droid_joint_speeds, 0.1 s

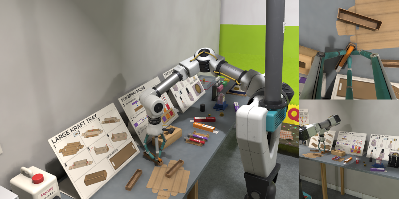R joints 112 13 -119 92 -76 65 172, 503 50 830, 3 -1 -100, 18 98 0, 16, tips 0 -18 199, 11 7 199, -10 7 198. Torso joints 286. Base. Camera -246 899 1621, 62 -68 -39, -76 -65 -5

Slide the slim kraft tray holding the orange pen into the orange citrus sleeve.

[0.00, 0.00, 0.00, 0.00, 0.00, 0.00, 0.00, 0.90, 0.000, 0.000, 0.000, 0.000, 0.011, -0.002, -0.001, 0.011, -0.001, 0.000, 0.000, 0.000, 0.00]
